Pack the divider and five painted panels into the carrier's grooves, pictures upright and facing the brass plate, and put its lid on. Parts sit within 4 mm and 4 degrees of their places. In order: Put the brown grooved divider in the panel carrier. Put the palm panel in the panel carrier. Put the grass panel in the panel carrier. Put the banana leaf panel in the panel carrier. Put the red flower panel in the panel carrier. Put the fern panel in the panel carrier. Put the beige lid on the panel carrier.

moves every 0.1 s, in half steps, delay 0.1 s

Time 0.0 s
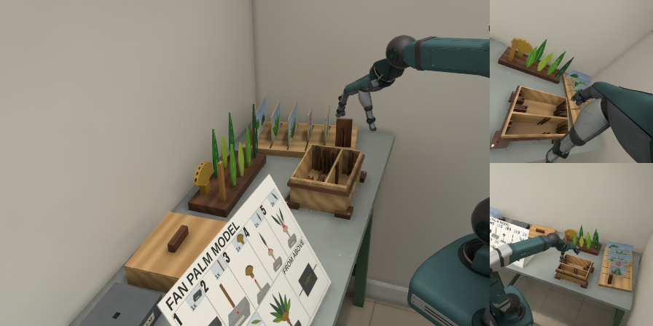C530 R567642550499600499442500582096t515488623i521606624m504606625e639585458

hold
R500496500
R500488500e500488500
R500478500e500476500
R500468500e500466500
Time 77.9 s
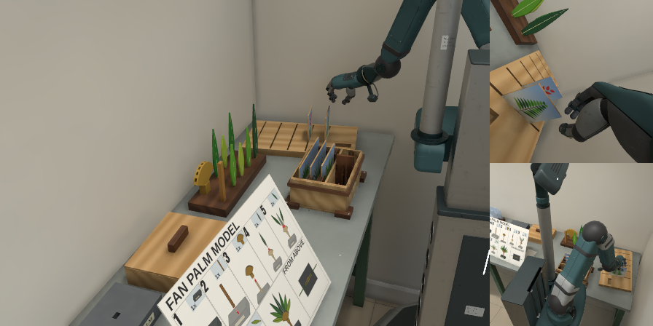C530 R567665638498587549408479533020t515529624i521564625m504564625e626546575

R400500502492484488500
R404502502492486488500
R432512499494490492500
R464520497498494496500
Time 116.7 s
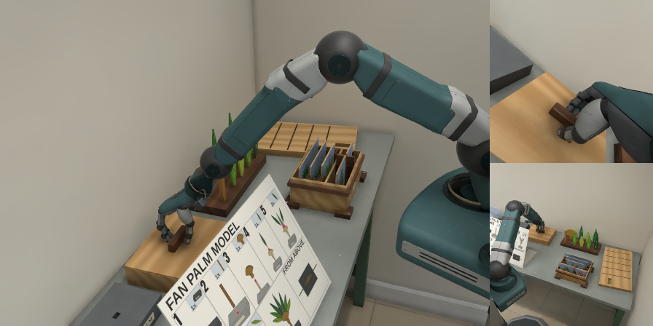C530 R449687489500599490406503533032t515524624i521570626m504571625e541574476

Rt500504500i500494500m500495500
Rt500505500i500494500m500495500
Rt500505500i500494500m500495500
Rt500505500i500493500m500495500
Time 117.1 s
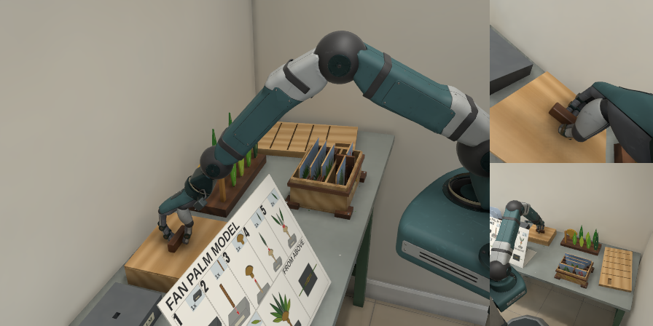C530 R449687489500599490406503533019t515529625i521562626m504564625e541574476

Rt500505500i500499499m500495500
R502500500t500500499m500494500
Rt500504499i500494498m500499499
Rt501510497i499489497m500497498
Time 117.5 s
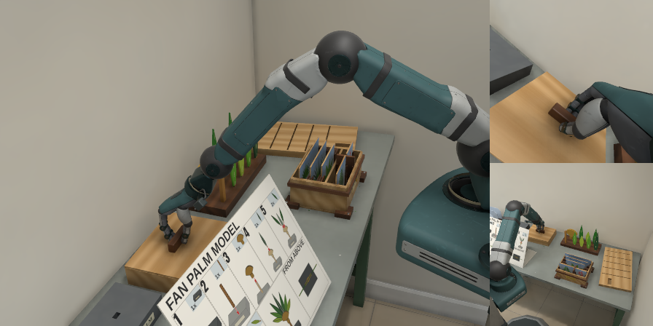C530 R449687489500599490406503533016t515530625i521561626m504560626e541574476

Rt501517495i499486496m500496497
Rt502518495
hold
hold
R500486500
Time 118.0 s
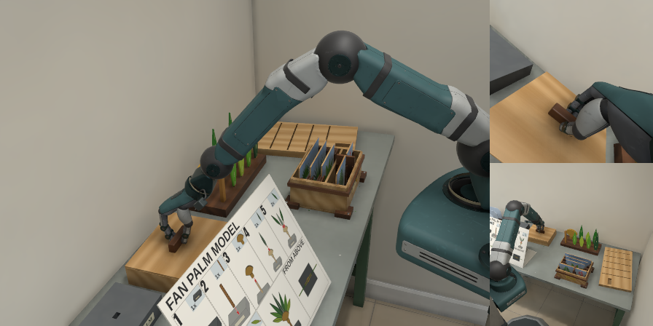C530 R449687489500599490406503533013t515532625i521559626m504560625e541574476

R500470500
R500450500
R500434500
R500414500
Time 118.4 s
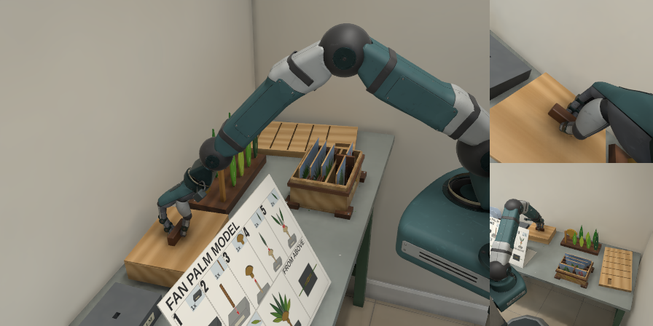C530 R449678489500599490406503533013t515532625i521559626m504560625e544568475

R500400500
R502392500
R502390500500500500500
R500390500
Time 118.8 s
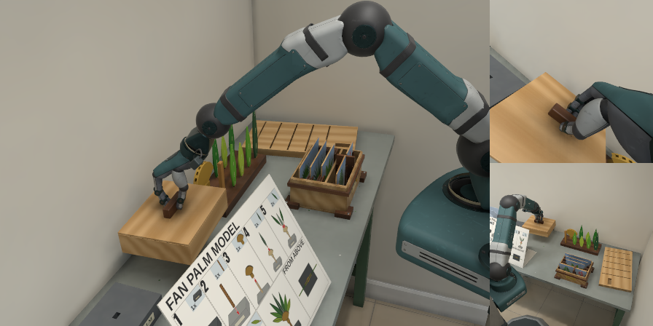C530 R449658489500599490406503533013t515532625i521559626m504560625e551560474

R500388500
R500388500
R500388500
R502390500
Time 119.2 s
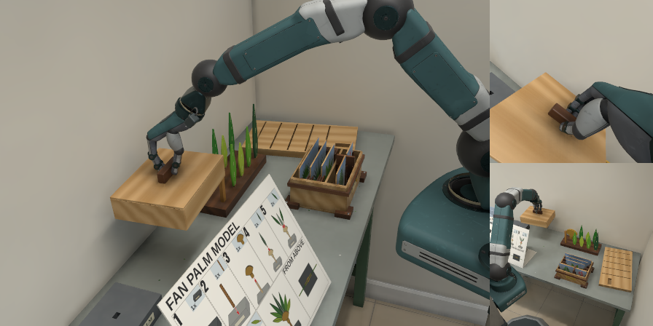C530 R449631489500599490406503533013t515532625i521559626m504560625e561551472

R508396494500498500500
R532420471500496500500
R555450447500492500500
R571478433500490500500
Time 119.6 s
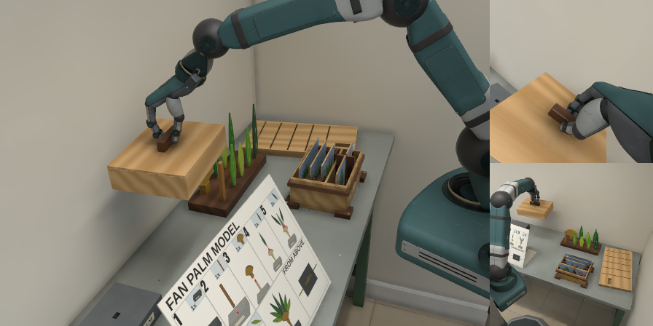C530 R456615483500599490405503530013t515532625i521559626m504560625e570544469

R577496427500488500500
R579506425500486498500
R579506423500486498500
R579504421500486500500
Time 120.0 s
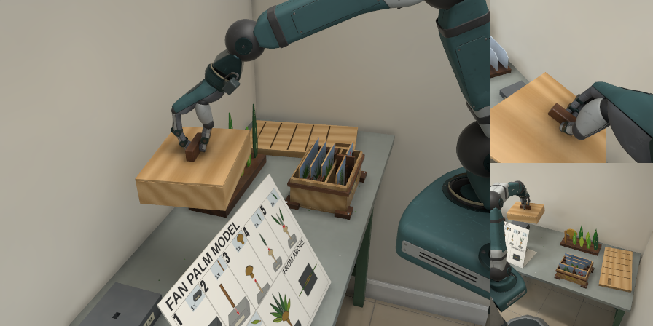C530 R473615468500600490402502521013t515532625i521559626m504560625e586537463

R579502421500484500500
R579502421500484498500
R579500421500482498500
R581500421500482498500
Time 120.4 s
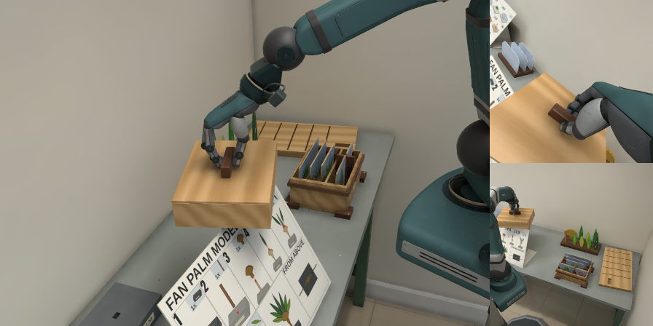C530 R487615454501600490401502511013t515532625i521559626m504560625e598534461

R581500419498480498500
R581500419500478498500
R579500419500478500500
R577498421498478500500
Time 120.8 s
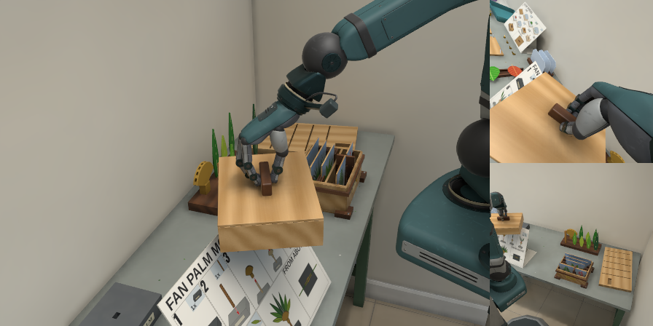C530 R507615436502600491400502494013t515532625i521559626m504560625e616533462

R571498425498478498500
R557500439500480498500
R539500457500486498500
R520500476
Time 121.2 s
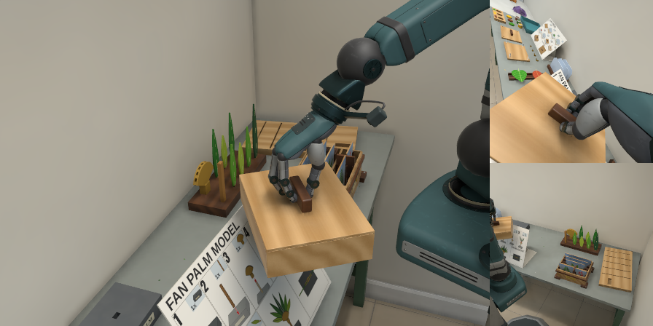C530 R518615425504600492402502481013t515532625i521559626m504560625e622533464

R508500488
hold
hold
hold
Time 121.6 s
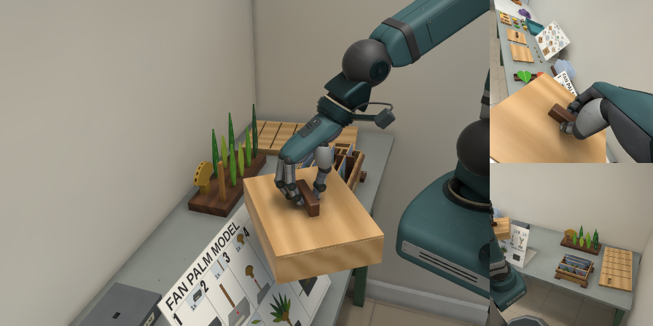C530 R520616423505599491402503479013t515532625i521559626m504560625e623533465

hold
hold
R500498498
hold
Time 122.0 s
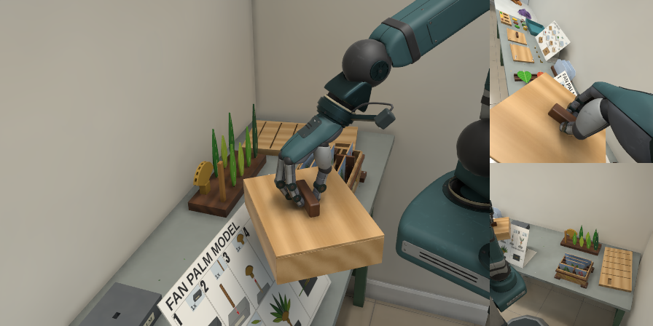C530 R520616423505599491402503479013t515532625i521559626m504560625e623533465

hold
hold
B500500498
B498500491
B496500480
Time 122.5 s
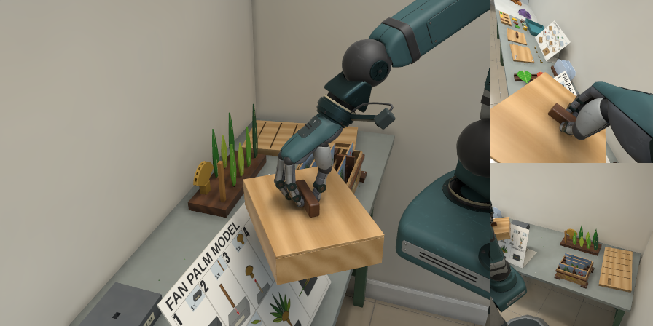C530 R519616423505599491402503480013t515532625i521559626m504560625e623533465

B493500468
R502498502 B491500458
B489500449
B488501441
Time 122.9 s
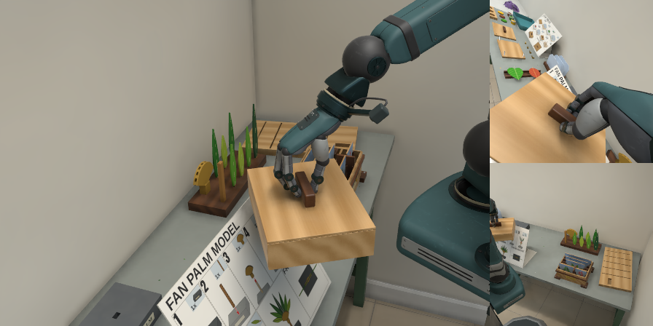C530 R520616433504599490400503492013t515532625i521559626m504560625e628533462

R500498502 B486501433
B485501429
B484501425
B484501421
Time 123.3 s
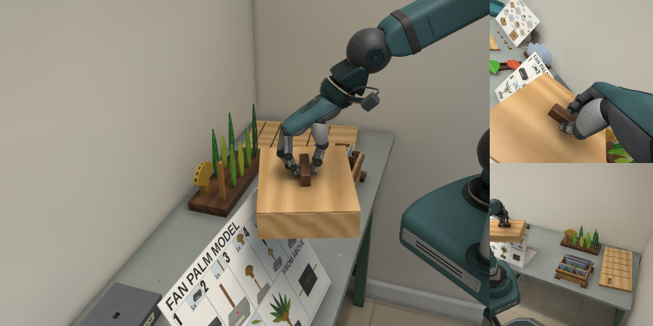C530 R522616448502599490401503510013t515532625i521559626m504560625e632533458

B483501419
B483501420
B484501421
B485501424
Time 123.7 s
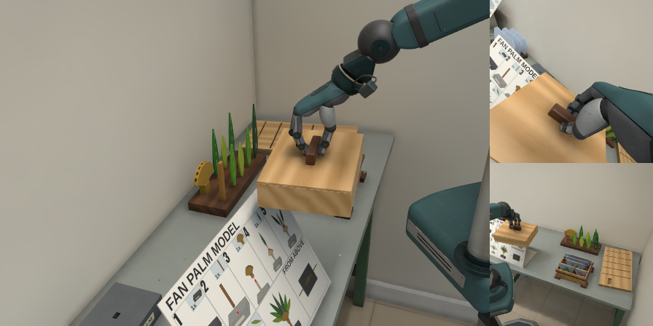C530 R530616469499599490407503536013t515532625i521559626m504560625e639533448

B485501429
B486501436
B488501442
B490501451
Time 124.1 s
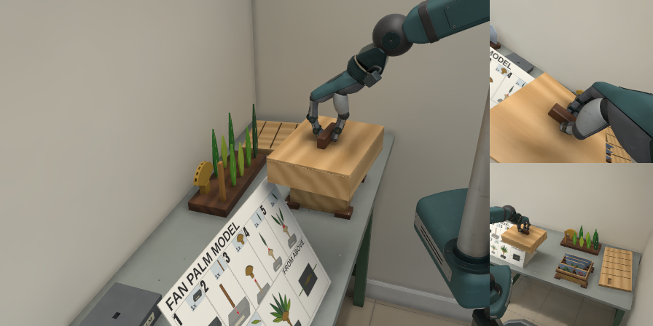C530 R539616482497599490416503554013t515532625i521559626m504560625e642533440

B492501461
R500498500 B494501472
B496500482
R500498500 B498500492
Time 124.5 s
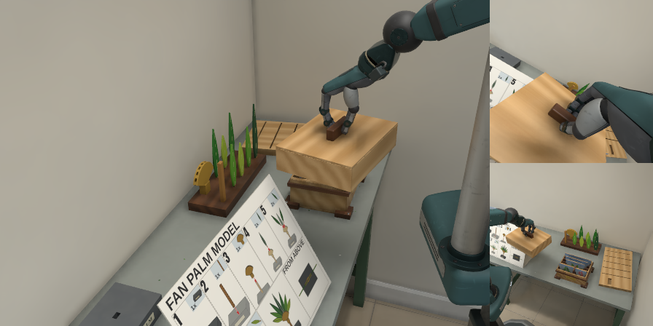C530 R544616488496599491421503562013t515532625i521559626m504560625e643533436

R498498500 B504500496
Rt502517494i499488496 B513500495
R500500502 B523500491
R502500504 B533500487
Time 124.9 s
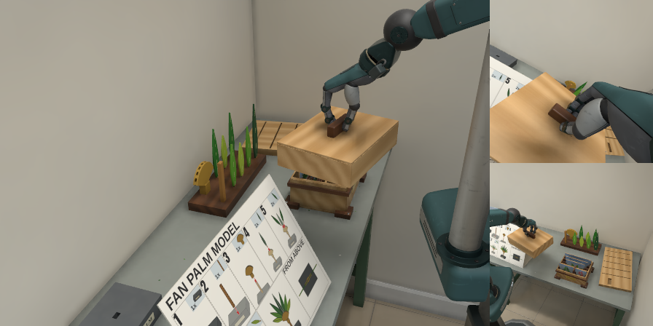C530 R545616494496599491422503563013t515532624i521560626m504561625e644533441

B542500483
B549499479
B555499475
B561499475
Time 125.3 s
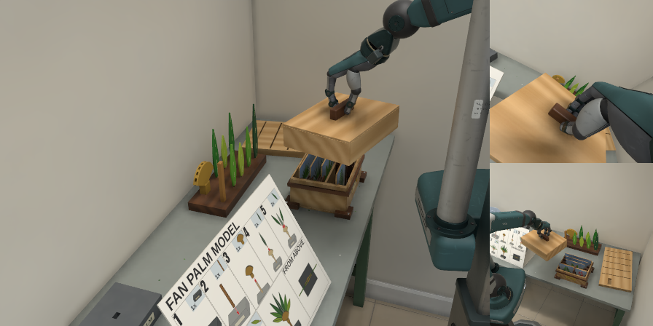C530 R552616520495599491426503568013t515532624i521560626m504561625e647533461

B565499473
B568498471
R502498502 B569498471
B569498473
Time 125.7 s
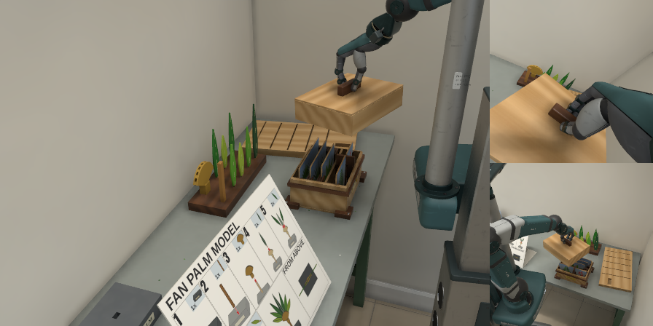C530 R562616551495599491431503573013t515532624i521560626m504561625e651533481

B567499473
B563499474
B557499475
B551499478
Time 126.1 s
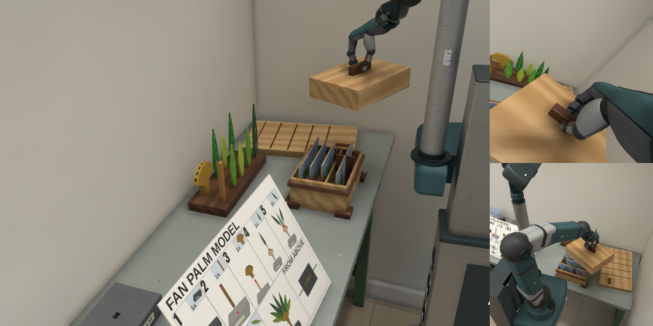C530 R576616584494599492437503578013t515532624i521560626m504561625e659533508

R500498498 B544499482
B536499485
B527500490
R500498496502500500500 B517500495
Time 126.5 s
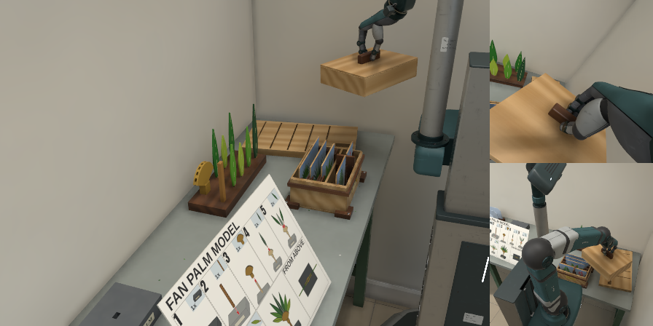C530 R587616606493599492442503581013t515532624i521560626m504561625e667533528

hold
hold
hold
hold
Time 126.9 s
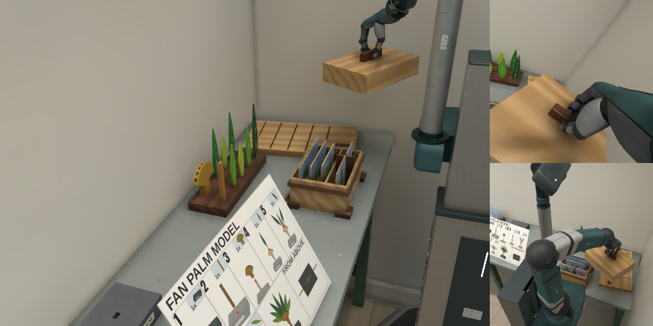C530 R587616608493599493442502582013t515532624i521560626m504561625e668533529

R500498502500500500500
hold
hold
hold
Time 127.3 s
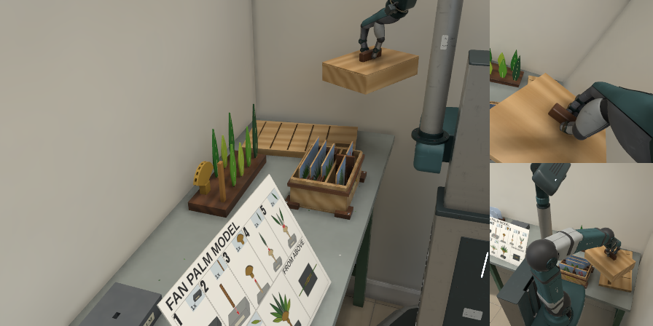C530 R587616608493599492442502581013t515532624i521560626m504561625e668533529

hold
R490508484500494500500
R475520466500488500500
R459532451500482502500
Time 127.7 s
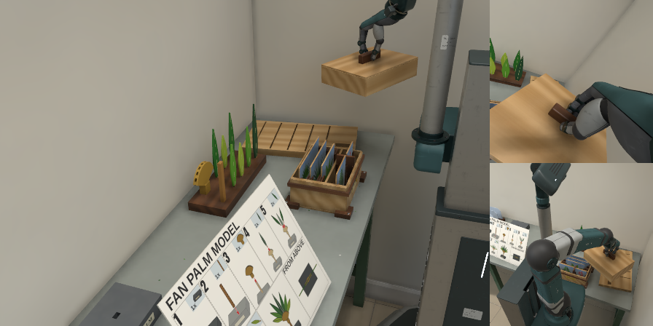C530 R585618604494600492438502579013t515532624i521560626m504561625e668533530

R445542435500476502500
R439548423500472502500
R439550417500472502500
R437550415500472504500
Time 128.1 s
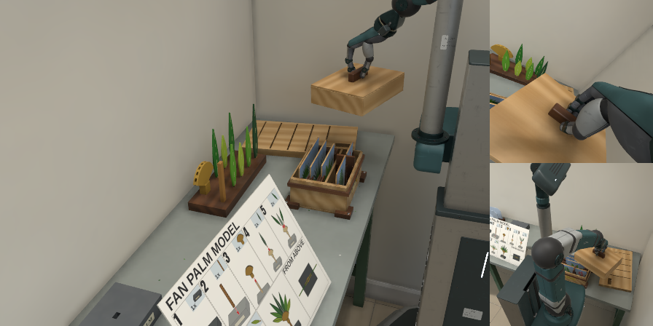C530 R575627592495600492426501568013t515532624i521560626m504561625e666533533

R437552415500472504500
R435550415500472502500
R435550413500474502500
R437550415500476504500
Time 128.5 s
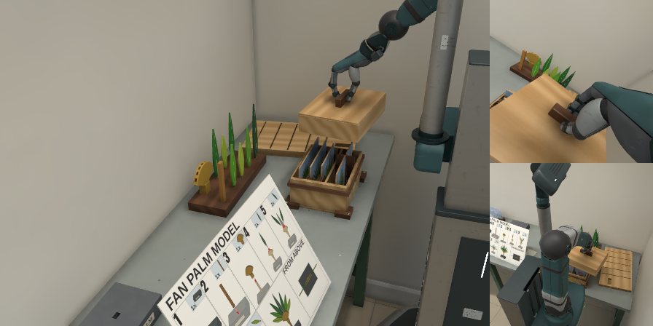C530 R561638575495600492414500551013t515532624i521560626m504561625e657533539

R443550423500478504500
R461554445500486502500
R479560468498492502500
R494554484
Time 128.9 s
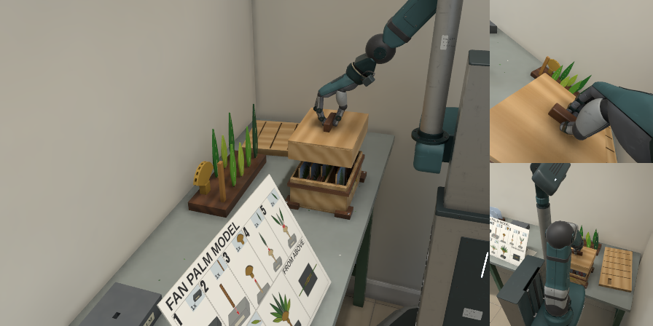C530 R551652562495599491408499539013t515532624i521560626m504561625e640535543

R498544494
R500534498500500500500
R502526498
R502514500
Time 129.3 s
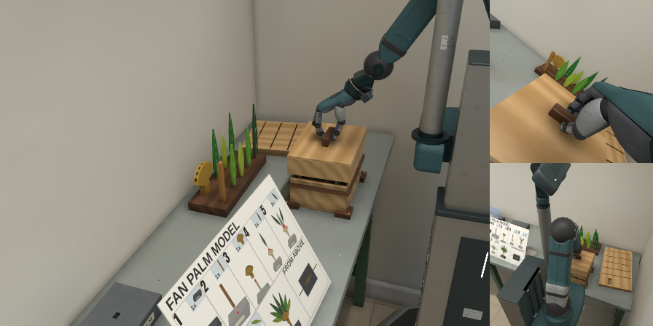C530 R551660561495599491408499538013t515532624i521560626m504561625e632537545

hold
R500498500
hold
hold
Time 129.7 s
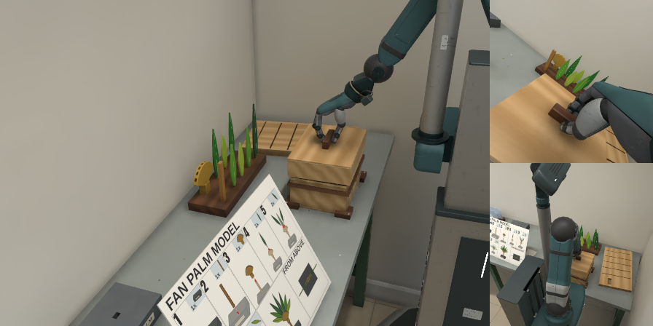C530 R551661561495599491408499538013t515532624i521560626m504561625e632538545

R502502500500502502500
R502506498
R502510498500500502500
R500510500
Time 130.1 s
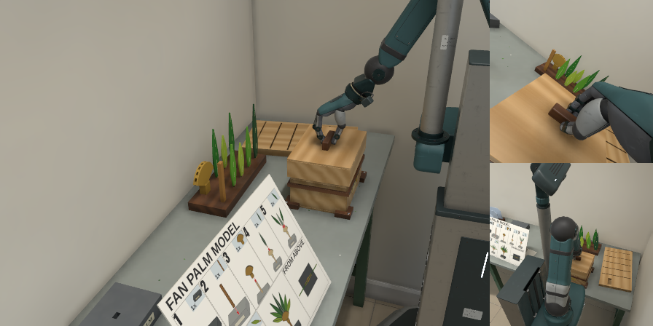C530 R551662561494599491408498539013t515532624i521560626m504561625e631538545

R500512500
R500512500t501516495i500487496m501495498
R500508500
hold
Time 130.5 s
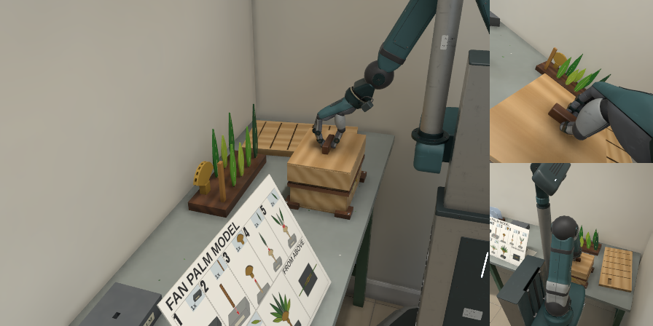C530 R551665561493599491408497539013t515532624i521560626m504561625e628539546

hold
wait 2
R502498500
hold
R502496500
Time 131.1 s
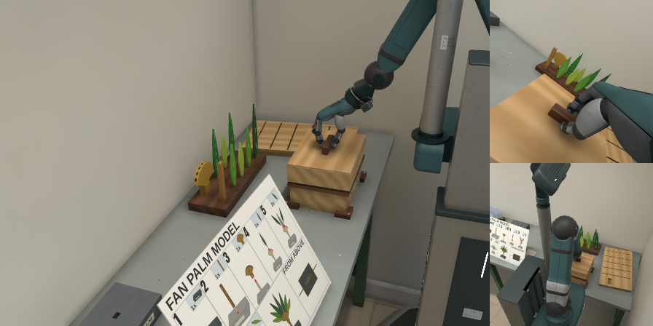C530 R551665561493599491408497539013t515532624i522560626m505561625e628539546

hold
hold
hold
R500504500
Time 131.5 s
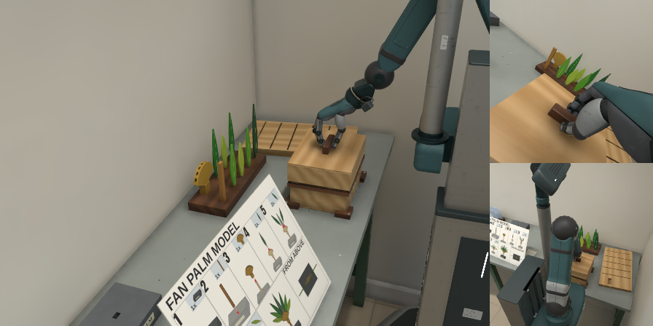C530 R551665561493599491408497539013t515532624i522560626m505561625e628539546

R500508500498502500500
R500510500
R500508500
R500504500
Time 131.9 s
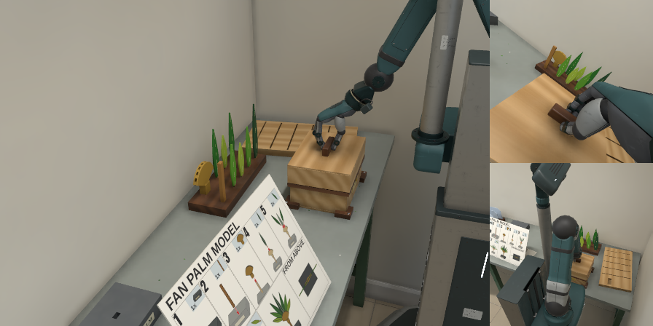C530 R551667561493599490408498540013t515532624i522559626m505561625e626540547

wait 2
R500504500t501509498i499494498m500497499
Rt500501500i500500501m500499500
Rt500498500i500502500m500502500
Rt500496500i500504500m500505500
Rt500491499i500513498m500511499
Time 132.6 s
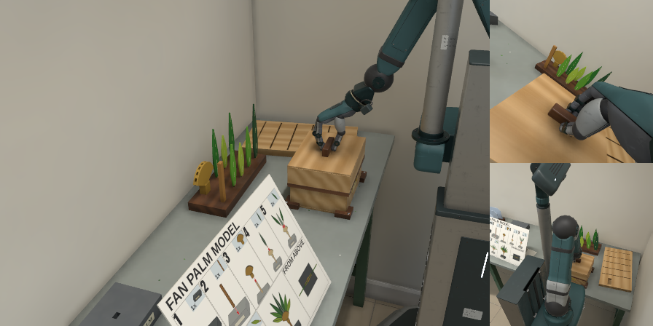C530 R551667561493599490408498540015t515531625i521561627m505561625e626540547

Rt501490499m500511500
Rt501492500i500507499
Rt500499501i500501500m500501501
R502490500t500502500
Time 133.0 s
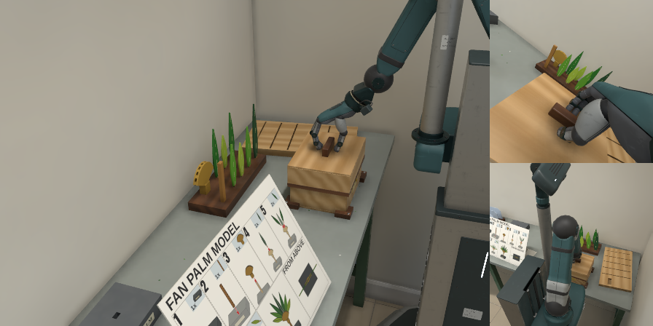C530 R551667561493599490408498540036t515521624i521572625m505572625e626540547

R502476500t500504500m499500500
R500460500t500502500i500499500m500499500
R500450500
R502444500496506502500t500487500i500512500m500511500
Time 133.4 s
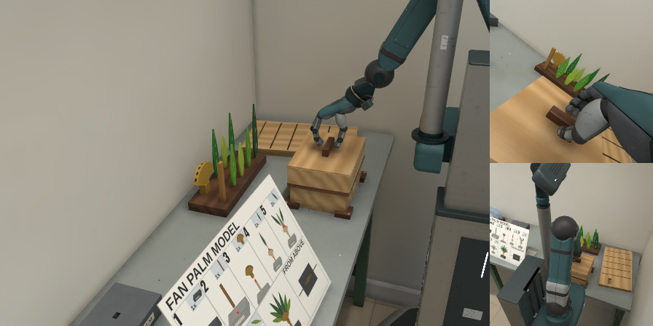C530 R551661562493599490408498540032t515524624i521571626m504571625e633537545

R502444500490514506500t500481500i500519500m500518500
R504450502486520508500
R504460502484524510500
R504466502482524512500
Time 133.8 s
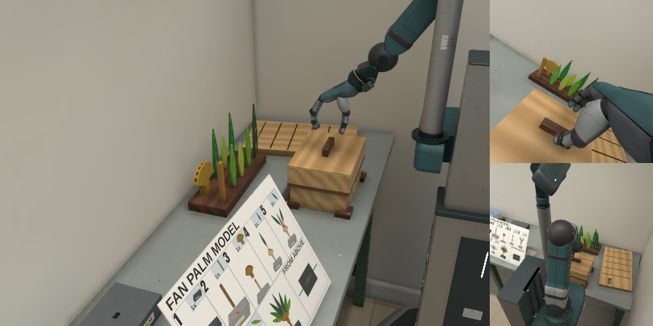C530 R551651561488598485413497548063t515508625i521587626m504586626e641535543

R504468502482524512500
R506472502482524512500t500499500
R504474502482522510500
R502476502486518508500
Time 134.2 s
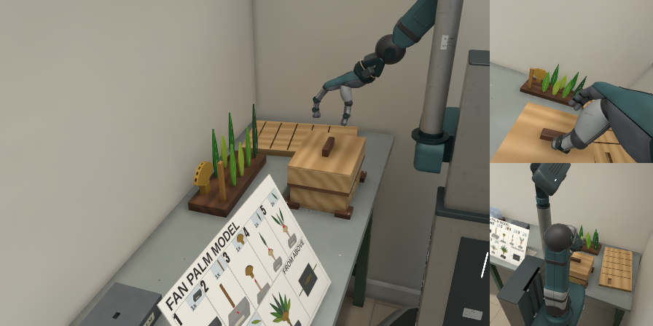C530 R552643561474593475425497566070t515504625i521589626m504589625e650533541

R502482500490514506500
R502490500494508504500
hold
hold
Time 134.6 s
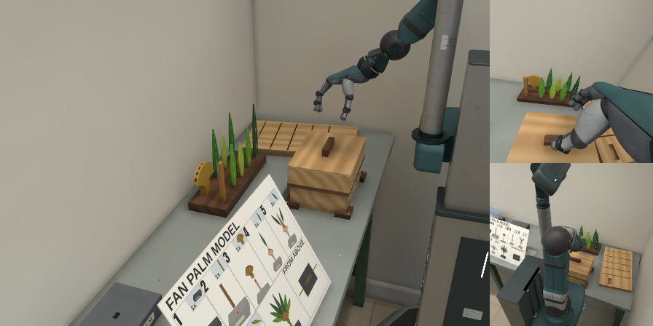C530 R552640561468590471431499572070t515504625i521589626m504589625e652533540

R500500500500500500500
hold
hold
hold
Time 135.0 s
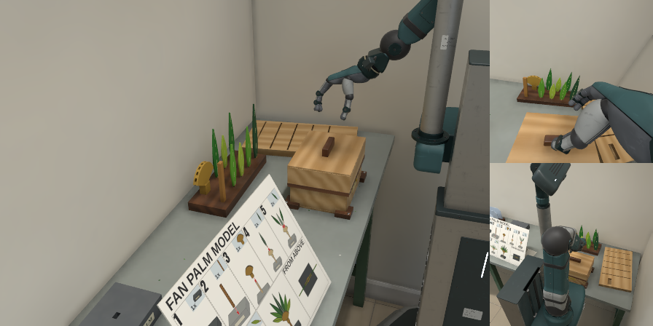C530 R552640561468590471431499572070t515504625i521589626m504589625e652533540

hold
hold
hold
hold
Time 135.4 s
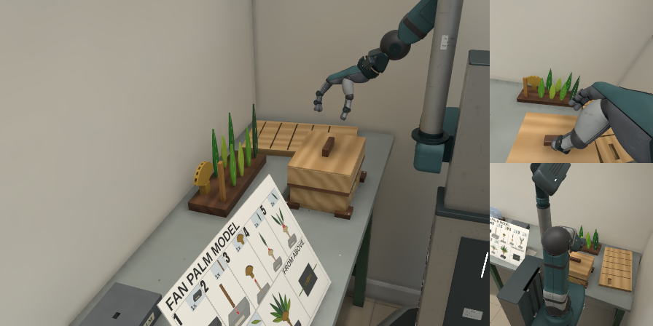C530 R552640561468590471431499572070t515504625i521589626m504589625e652533540

done
